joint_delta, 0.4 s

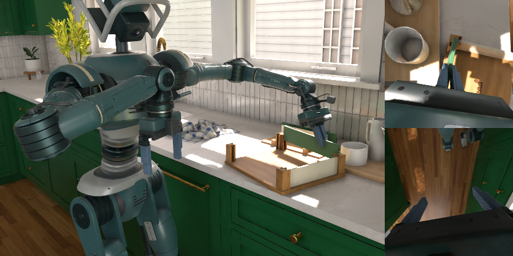R joints 87 52 -72 135 -81 102 -96, 306 -174 199, 0 0 -100, 0 100 0, 110. L joints 76 76 -85 86 -83 55 -22, 525 451 99, 42 -21 -88, -47 -88 -1, 8. Torso joints 487. Base. Camera 894 -890 545, -55 79 -27, 83 56 -4

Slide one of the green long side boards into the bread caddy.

L463492490489502450487493 B500500500
